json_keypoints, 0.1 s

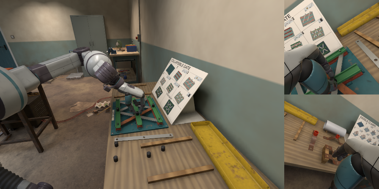R 629 -171 171, 0 0 -100, 100 0 0, 119, tips 21 -14 152, 30 130 154, 6 130 155. L 695 366 48, 7 2 -100, -94 -33 -8, 1, tips 22 -42 153, 24 -73 155, 9 -54 90. Camera 826 -196 424, -16 89 -43, 99 17 -2
{"right": {"points": [629.4, -171.0, 291.3, 559.8, -171.0, 171.3, 698.8, -170.9, 171.2], "thumb": [21.3, -13.6, 151.9], "index": [29.9, 129.6, 153.6], "middle": [5.7, 130.3, 154.5]}, "left": {"points": [686.0, 363.8, 167.2, 684.8, 362.8, 46.8, 704.5, 369.7, 48.4], "thumb": [21.5, -42.1, 152.9], "index": [23.9, -73.0, 155.0], "middle": [8.9, -54.0, 90.1]}}

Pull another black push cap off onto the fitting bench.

{"right": {"points": [629.2, -171.2, 291.4, 559.6, -171.2, 171.5, 698.6, -171.1, 171.3]}, "left": {"points": [685.2, 363.1, 168.3, 684.5, 362.3, 47.9, 703.3, 368.9, 49.4], "thumb": [23.4, -59.0, 147.3], "index": [26.8, -55.8, 148.5], "middle": [8.9, -54.0, 86.3]}}
